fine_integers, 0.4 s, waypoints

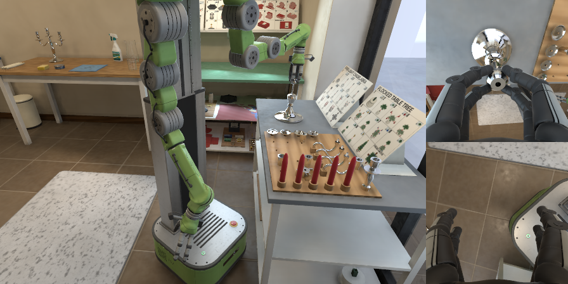R 170 -289 503, -20 -34 -92, -75 66 -8, 126, tips 18 -74 147, 18 74 147, -18 74 147, -18 -74 147. L 137 684 958, 2 -10 -99, 59 -80 9, 13, tips 19 15 146, 18 -14 145, -18 -16 146, -18 15 145. Base. Camera 742 -733 1379, -57 66 -49, 76 65 -1
17030,-28853,50269,11335,-25480,3356,12610,1842,-7389,14665,1842,7376,14668,-1842,7375,14669,-1842,-7373,14670,13650,68406,95811,28889,9469,-121,1330,1930,1533,14577,1842,-1398,14549,-1842,-1555,14562,-1842,1478,14532,0,0,0

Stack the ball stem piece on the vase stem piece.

17024,-28841,50279,11333,-25468,3344,12610,1843,-7381,14668,1842,7362,14675,-1842,7362,14674,-1842,-7362,14674,13647,68407,92798,28903,9481,-145,0,1769,86,13931,2142,302,13861,-1542,444,13662,-1542,-323,13732,11,-3,-1
